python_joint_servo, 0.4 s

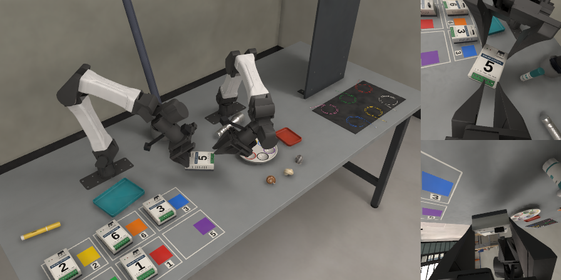R joints 38 -17 127 32 83 -6, 293 -93 111, 40 48 -78, -74 67 3, 70. L joints 25 33 78 76 45 85, 348 -4 136, -38 -61 -70, -88 48 6, 24. Camera 1183 -716 1060, -60 49 -63, 64 76 -2
right.servo_j([0.672, -0.290, 2.216, 0.550, 1.442, -0.111])
right.gripper.move(0.070)
left.servo_j([0.441, 0.571, 1.360, 1.327, 0.777, 1.487])
left.gripper.move(0.024)

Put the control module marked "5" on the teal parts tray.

right.servo_j([0.707, -0.392, 2.295, 0.561, 1.641, 0.132])
right.gripper.move(0.059)
left.servo_j([0.353, 0.559, 1.336, 1.335, 0.777, 1.487])
